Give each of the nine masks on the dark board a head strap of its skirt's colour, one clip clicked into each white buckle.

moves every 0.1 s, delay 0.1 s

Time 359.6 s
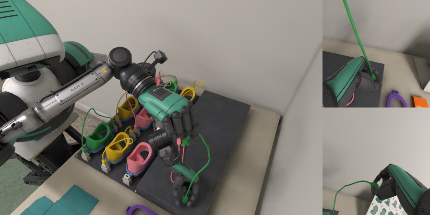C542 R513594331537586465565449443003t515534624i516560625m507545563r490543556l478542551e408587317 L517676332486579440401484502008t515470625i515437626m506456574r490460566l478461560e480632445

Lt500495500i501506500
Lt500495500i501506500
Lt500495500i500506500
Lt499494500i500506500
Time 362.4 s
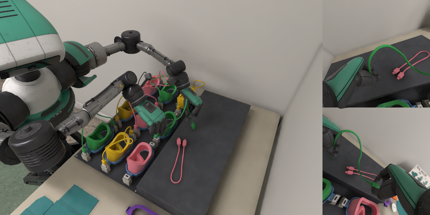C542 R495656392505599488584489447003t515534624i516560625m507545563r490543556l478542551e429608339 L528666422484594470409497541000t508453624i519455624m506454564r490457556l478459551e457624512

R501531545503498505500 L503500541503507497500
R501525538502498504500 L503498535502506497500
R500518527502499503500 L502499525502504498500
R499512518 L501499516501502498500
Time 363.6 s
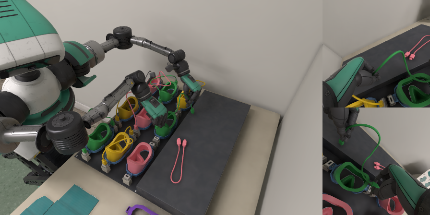C542 R495670412497600491586498449003t515534623i516560625m507545563r490543556l478542551e432617354 L529666441487596475413501550000t508453624i519455624m506454564r490457556l478459551e449623518

hold
R499494497500500499500 L500499496500499500500
R498488494499501498500 L501499490500498500500
R498479490498501496500 L502498481500495500500
R497472486497501495500e496482487 L503497474500492500500
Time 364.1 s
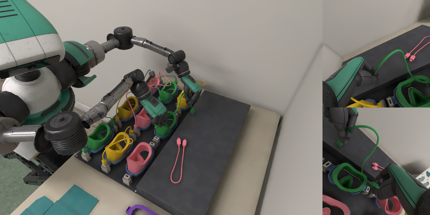C542 R495666410500600490586495449003t515534623i516560625m507545563r490543556l478542551e432615352 L530666437487596475412501547000t508453624i519455624m506454564r490457556l478459551e451624517

R497463481497501493500 L504496467500490500500
R496458478496502492500 L504495462500488499500
R496457478496502491500 L505495461500488499500
R497457478495502492500 L505495463500488499500e523498477
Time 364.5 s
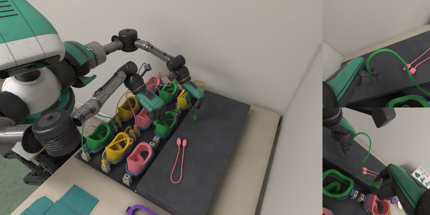C542 R494651402510598485583483447003t515534624i516560625m507545563r490543556l478542551e430607345 L532665423492596473406501533000t508453624i519455624m506454564r490457556l478459551e459624510

R501458477496501492500e490475485 L504496469500490499500e519497480
R504458477496501492500e486467488 L503498475500492499500
R508459476496502493500e486469491 L501499483500495500500
R511459476496502493500e487475492 L501500488500496500500
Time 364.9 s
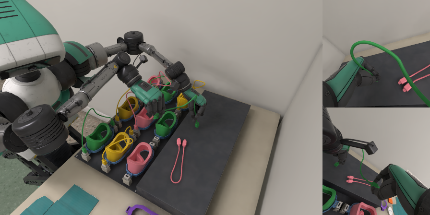C542 R496634392520596480580472447003t515534623i516560625m507545563r490543556l478542551e425595340 L533663412495596472402501522000t508453624i519455624m506454564r490457556l478459551e465623503

R513461476497502493500 L501501493500497500500
R514462476497502493500 L501502493500497500500
R514462477497502493500 L501500492500497500500
R515464479496502493500 L500500490500497500500
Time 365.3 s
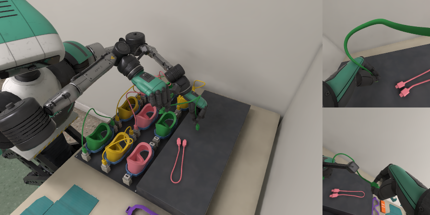C542 R501618383528593475575462446003t515534623i516560625m507545563r490543556l478542551e421590337 L534664409496596472402501518000t508453624i519455624m506454564r490457556l478459551e467623501

R516469484497501493500 L501500488500496500500
R518474489497501494500t502512496 L502501485501495500500
R519479496498501496500e499492512 L502502480501494500500
R521483501498501497500e502495518 L503502477500492499500
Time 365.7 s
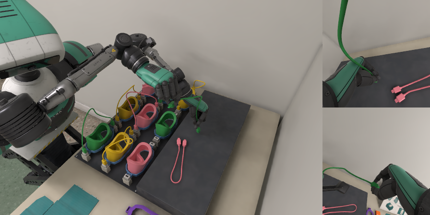C542 R508607378535589471571455446003t515534623i516560625m507545563r490543556l478542551e420587339 L535664403498596472401501511000t508453624i519455624m506454564r490457556l478459551e471623495

R522485504498500497500 L503501475500491499500
R522486504499500497500 L503502475500491500500
R522486504499501497500 L503501474500492500500
R521487504499501497500 L503502475500492500500
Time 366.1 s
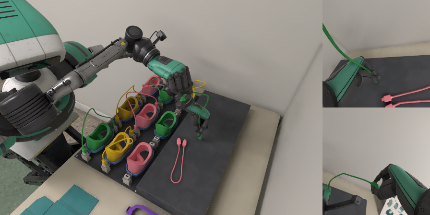C542 R517601379537587469569451447003t516534623i516560625m507545563r490543556l478542551e422587347 L536665393501596472400501499000t508453624i519455624m506454564r490457556l478459551e476624485

R519488504499501497500 L502501477500492499500
R517489503499500497500 L502501480500493499500
R513492502499500498500 L502501485500495500500
R508495502499500498500 L501501490500497500500
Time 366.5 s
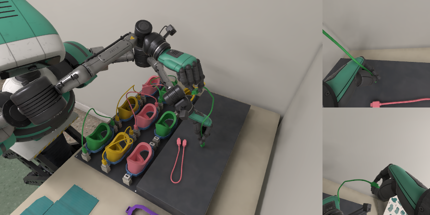C542 R524596380539586467568449447003t516534623i516560625m507545563r490543556l478542551e424588356 L537666385504596472401501490000t508453624i519455624m506454564r490457556l478459551e479624476

R503497501
L500499499
R500499500
hold
